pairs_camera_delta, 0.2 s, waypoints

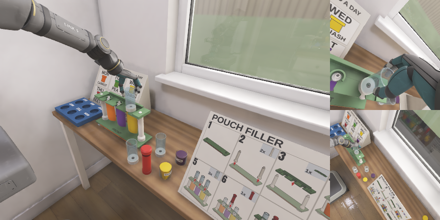R -149 -72 691, -5 86 50, 85 -22 47, 37, tips 10 13 104, 18 62 105, 3 63 105. Base. Camera 532, 4 -86 -51

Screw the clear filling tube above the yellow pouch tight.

position x=+4 y=-1 z=-1 rotation rx=-2.3 ry=+47.1 rz=+26.3 grip=-15 thumb thumb_x=+5 thumb_y=+18 thumb_z=-3 index index_x=-1 index_y=-11 index_z=-2 middle middle_x=+0 middle_y=-6 middle_z=-1 | base forward=+0 left=+0 turn_left=+0.0
